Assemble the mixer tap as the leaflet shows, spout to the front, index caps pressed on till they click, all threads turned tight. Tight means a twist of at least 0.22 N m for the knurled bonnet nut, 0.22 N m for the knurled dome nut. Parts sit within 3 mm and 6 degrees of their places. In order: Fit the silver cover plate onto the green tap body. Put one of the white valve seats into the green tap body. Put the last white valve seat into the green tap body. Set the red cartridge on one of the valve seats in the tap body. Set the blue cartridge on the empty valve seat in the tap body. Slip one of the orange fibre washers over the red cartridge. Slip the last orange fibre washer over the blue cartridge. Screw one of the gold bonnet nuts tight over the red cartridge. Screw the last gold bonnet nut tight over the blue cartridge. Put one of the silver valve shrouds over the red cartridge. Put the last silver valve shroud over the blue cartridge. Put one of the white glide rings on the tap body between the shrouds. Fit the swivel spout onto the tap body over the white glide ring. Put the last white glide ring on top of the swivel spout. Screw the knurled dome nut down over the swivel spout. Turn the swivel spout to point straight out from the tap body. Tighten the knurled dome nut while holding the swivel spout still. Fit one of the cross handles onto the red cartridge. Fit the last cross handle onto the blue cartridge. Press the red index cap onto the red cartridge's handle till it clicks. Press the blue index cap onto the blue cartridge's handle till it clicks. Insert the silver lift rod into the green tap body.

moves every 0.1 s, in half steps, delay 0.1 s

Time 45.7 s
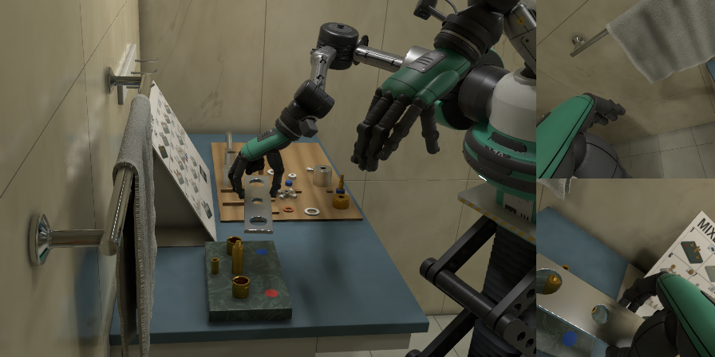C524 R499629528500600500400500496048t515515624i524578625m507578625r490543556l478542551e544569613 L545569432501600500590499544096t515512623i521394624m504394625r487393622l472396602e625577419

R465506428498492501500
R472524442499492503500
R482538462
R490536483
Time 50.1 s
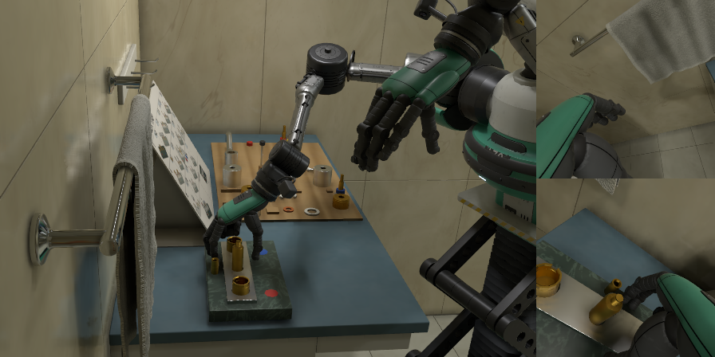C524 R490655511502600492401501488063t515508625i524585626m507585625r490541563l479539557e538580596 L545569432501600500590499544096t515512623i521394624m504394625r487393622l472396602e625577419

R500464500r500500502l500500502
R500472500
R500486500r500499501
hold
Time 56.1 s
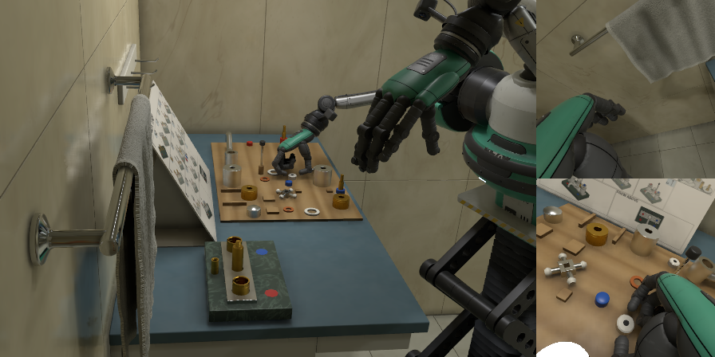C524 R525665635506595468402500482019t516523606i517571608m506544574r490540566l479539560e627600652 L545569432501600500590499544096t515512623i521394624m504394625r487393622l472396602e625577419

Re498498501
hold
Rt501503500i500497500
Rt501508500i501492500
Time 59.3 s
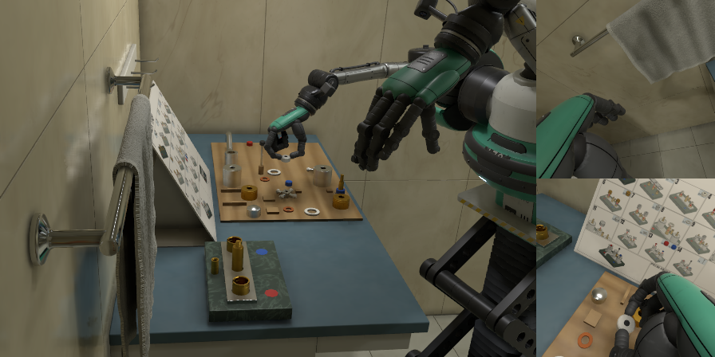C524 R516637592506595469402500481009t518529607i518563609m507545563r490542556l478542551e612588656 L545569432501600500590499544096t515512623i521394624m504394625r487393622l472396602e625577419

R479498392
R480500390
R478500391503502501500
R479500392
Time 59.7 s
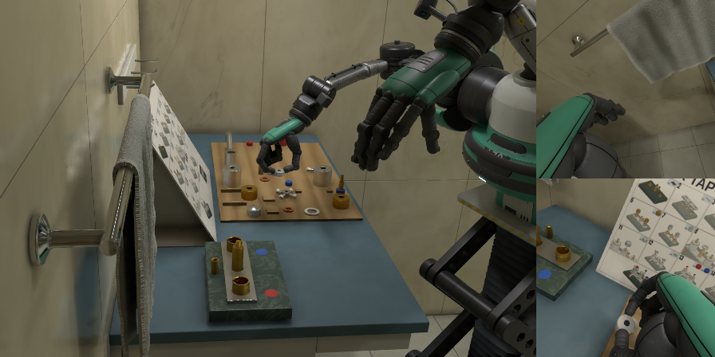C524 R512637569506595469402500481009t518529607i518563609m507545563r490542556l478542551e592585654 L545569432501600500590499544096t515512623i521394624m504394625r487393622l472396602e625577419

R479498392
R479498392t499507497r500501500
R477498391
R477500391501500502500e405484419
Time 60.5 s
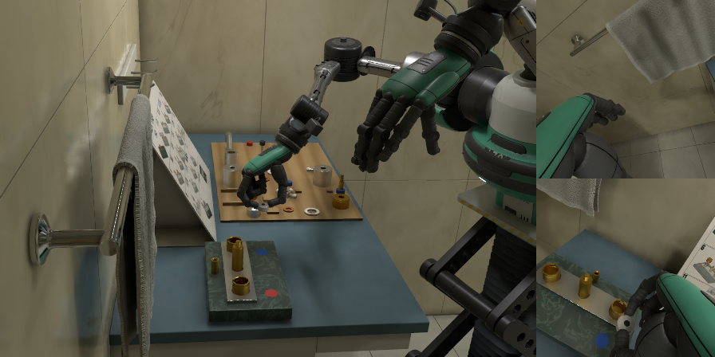C524 R503637523506595471402500481009t518529607i518563609m507545563r490543556l478542551e551580627 L545569432501600500590499544096t515512623i521394624m504394625r487393622l472396602e625577419

R477498391501500502500
R477500393
R477502393e468498393
R478508395
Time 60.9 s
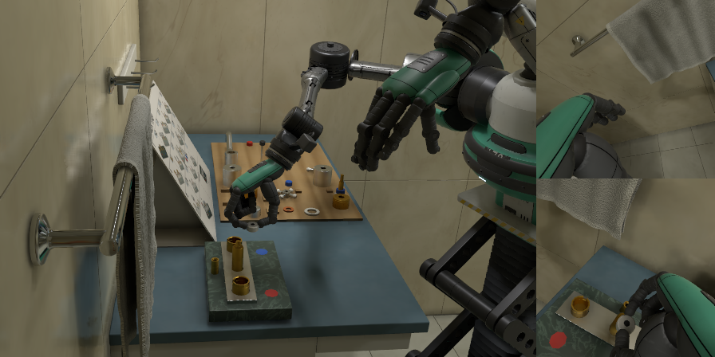C524 R498637501506596472402500481009t518529607i518563609m507545563r490543556l478542551e540579605 L545569432501600500590499544096t515512623i521394624m504394625r487393622l472396602e625577419

R483528413501500502500
R486552438
R492554469
R496542491
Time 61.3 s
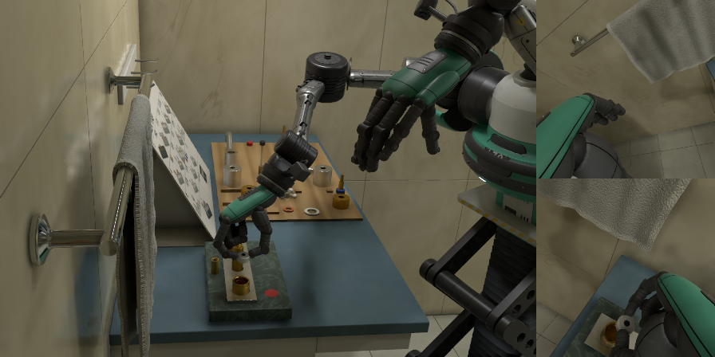C524 R494645484506596472402500481009t518529607i518563609m507545563r490543556l478542551e537582586 L545569432501600500590499544096t515512623i521394624m504394625r487393622l472396602e625577419

R497524504
hold
hold
hold
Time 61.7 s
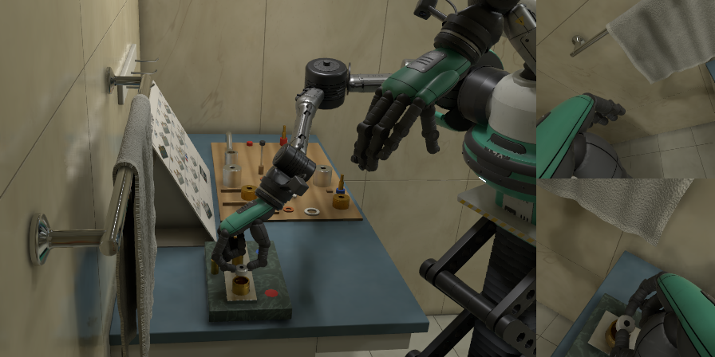C524 R494649483505596472402500481009t518529607i518563609m507545563r490543556l478542551e537585584 L545569432501600500590499544096t515512623i521394624m504394625r487393622l472396602e625577419

R500508500497500499500
R501516502
R501518502497502499500e501502497
R501516502
R502512499
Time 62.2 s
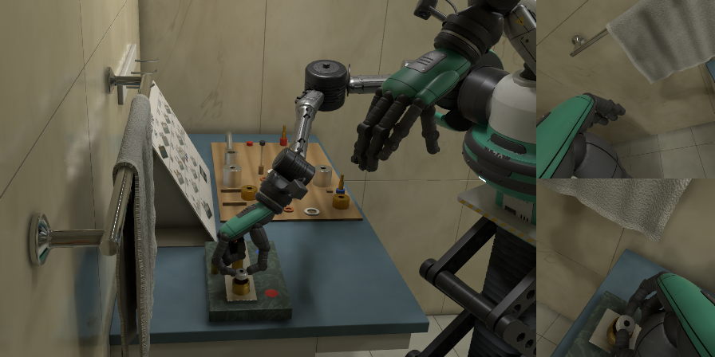C524 R494652484506595470402500481009t518529607i518563609m507545563r490543556l478542551e537586584 L545569432501600500590499544096t515512623i521394624m504394625r487393622l472396602e625577419

R502514499
hold
hold
hold
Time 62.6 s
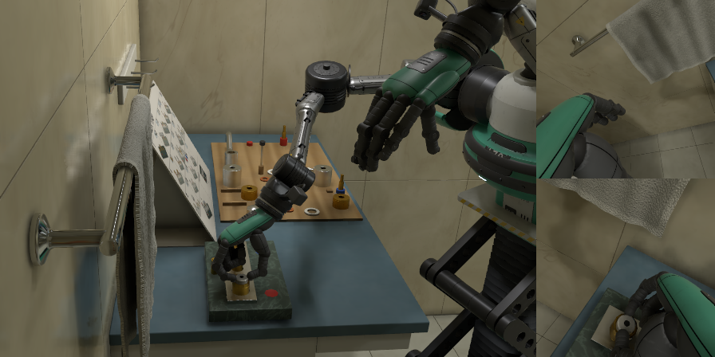C524 R494654483505595470402500482009t518529607i518563609m507545563r490543556l478542551e537587583 L545569432501600500590499544096t515512623i521394624m504394625r487393622l472396602e625577419

R501498502
Rt499505498i501492496
Rt500502499i501497499
R500500500t500499500i500501500
Rt500498500
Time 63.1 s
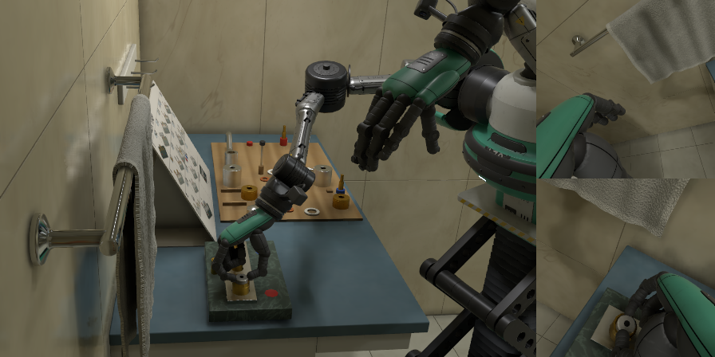C524 R494654483505595470402500482009t517529607i518563609m507545563r490543556l478542551e537587583 L545569432501600500590499544096t515512623i521394624m504394625r487393622l472396602e625577419

Rt500497500i500503500
Rt500496500i500505500m500500502r500499501l500499501
Ri499505499m500499506r500500503
Ri499503499m500500506r500499504l501498505
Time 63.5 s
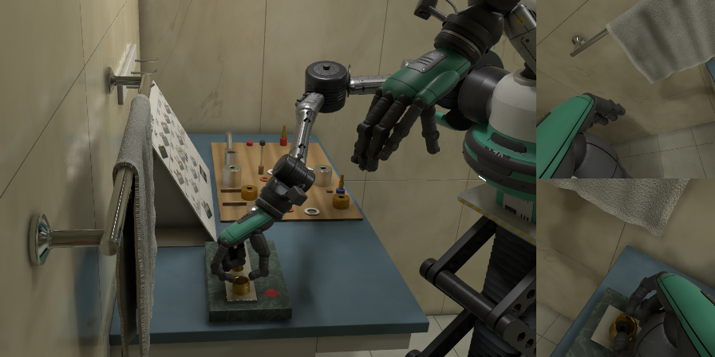C524 R494654483505595470402500482015t517525607i518567609m507544564r490543557l478541551e537587583 L545569432501600500590499544096t515512623i521394624m504394625r487393622l472396602e625577419

R500496500t500500499m500500506r500499503l501499504
R500482500m499500505r500497504l501499506
R500464504t499498500i500502500m499499504r500498504
R498446523502498499500t499498500r500498503l500499503
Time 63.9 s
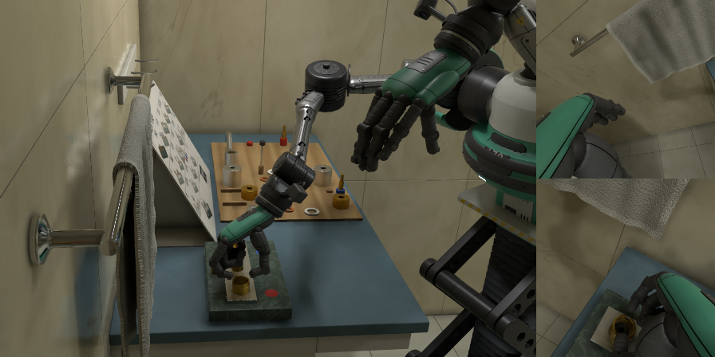C524 R494652483505595470402500482017t518525606i517569608m506544572r490540562l479540557e537587583 L545569432501600500590499544096t515512623i521394624m504394625r487393622l472396602e625577419

R497440548503494501500m500500501r500500502
R493456579505492502500r500500502l500500501e507472574
R494482598507490501500m500500501e513480587
R492496608507490501500e520490592
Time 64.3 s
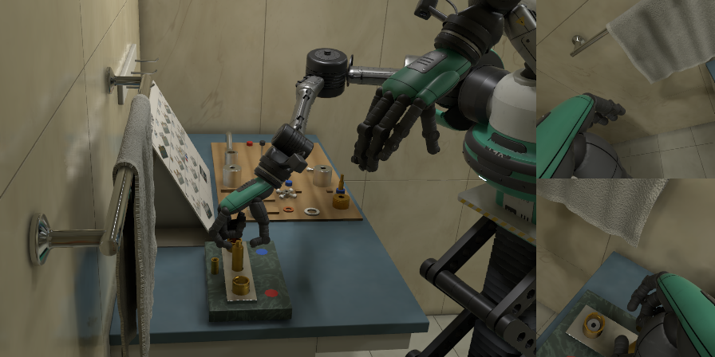C524 R493642495505596473402499478019t517523606i517571608m506543574r490540565l478539559e538582593 L545569432501600500590499544096t515512623i521394624m504394625r487393622l472396602e625577419

R490500609507488501500r500501501e527496593
R490500609507488501500e533496586
R493500610507490501500
R493498610507490501500
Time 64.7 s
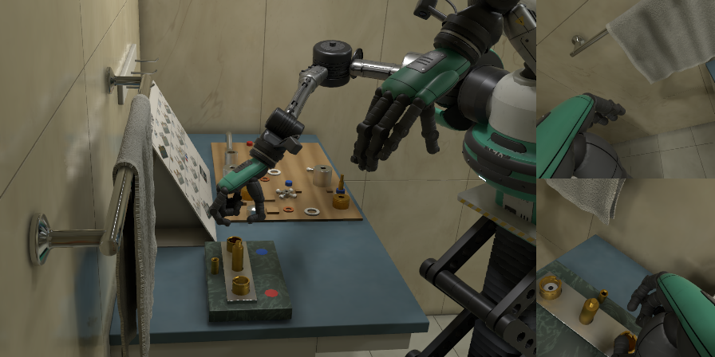C524 R491642518506597478405499470019t517523606i517571608m506543574r490540566l479539559e543580613 L544569432501600500590499544096t515512623i521394624m504394625r487393622l472396602e625577419

R492500608507490501500
R489498607507488501500
R490500609507488501500
R490498609508490503500
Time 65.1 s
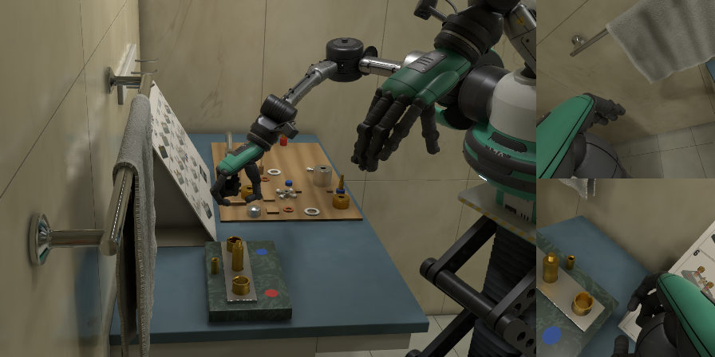C524 R489642541506598484407499463019t517523606i517571608m506543574r490540566l479539559e553581629 L545569432501600500590499544096t515512623i521394624m504394625r487393622l472396602e625577419

R492500608508490503500
R492500608508490503500
R492500608507490501500
R492498608506490504500
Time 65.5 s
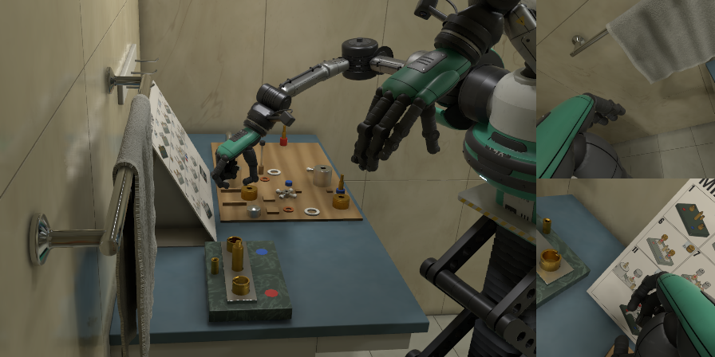C524 R488642565504599490410499456019t517523606i517571608m506543574r490540566l479539559e564582640 L545569432501600500590499544096t515512623i521394624m504394625r487393622l472396602e625577419

R490500609506488504500
R491500611506488504500e546508527
R491498611506490504500e542510522
R492500608506490504500e537510518
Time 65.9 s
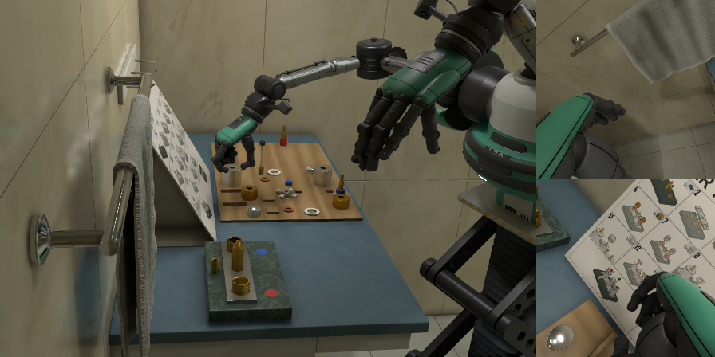C524 R486642588502600494414499449019t517523606i517571608m506543574r490540566l479539559e575583648 L545569432501600500590499544096t515512623i521394624m504394625r487393622l472396602e625577419

R490498609507488505500e531506514
R490500609509488505500e525506510
R493500610508490503500e519506507
R492500608506490504500e513506505
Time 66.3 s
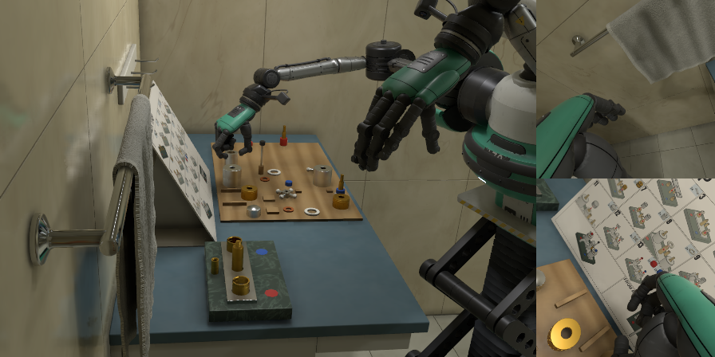C524 R484642611500600499418499443019t517523606i517571608m506543574r490540566l479539559e582585651 L545569432501600500590499544096t515512623i521394624m504394625r487393622l472396602e625577419

R492502608506490504500e508506503 Le501500502
R493514605507488505500
R491526597507488505500
R495556573
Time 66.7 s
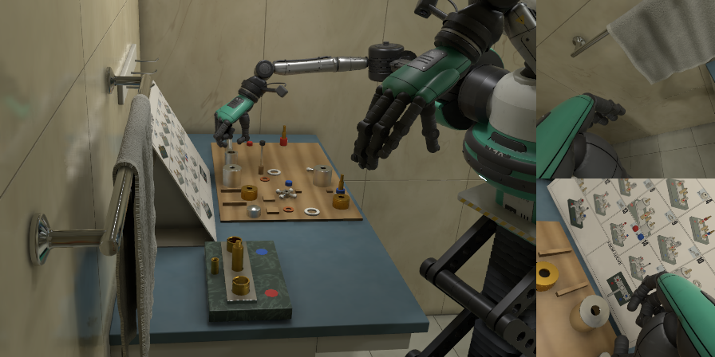C524 R482644633496600503423499436019t517523606i517571608m506543574r490540566l479539559e584586652 L545568432500600500590500544096t515512623i521394624m504394625r487393622l472396602e625577420

R495566545
R499562521503500501500
R502544508
R503522501
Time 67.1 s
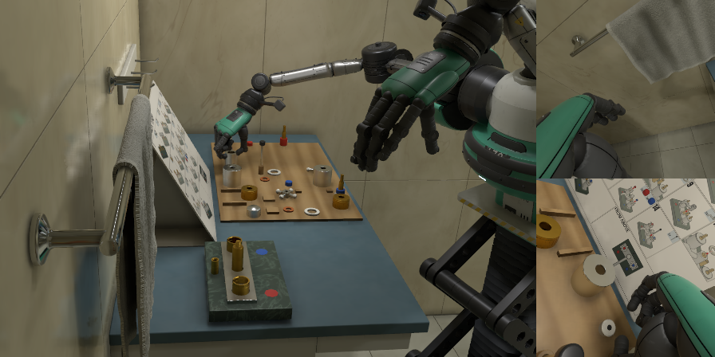C524 R482656642496600505424500435019t517523606i517571608m506543574r490540566l479539559e581586650 L544569432501600500590499544096t515512623i521394624m504394625r487393622l472396602e625577420

R500506500
hold
hold
hold
R501508497
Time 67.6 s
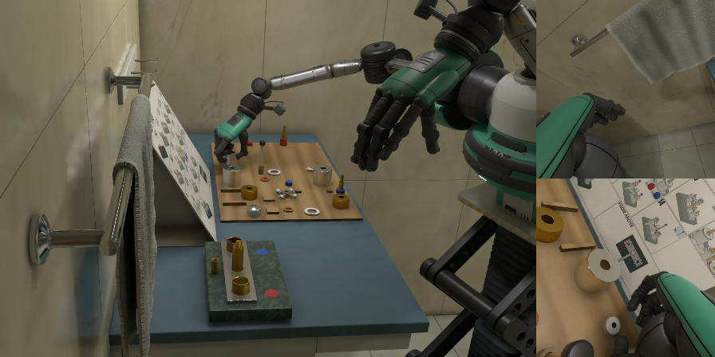C524 R482658642495600505424500435019t517523606i517571608m506543574r490540566l479539559e580586650 L545569432501600500590499544096t515512623i521394624m504394625r487393622l472396602e625577420

R501518497
R501526497
R501528497
R500526500
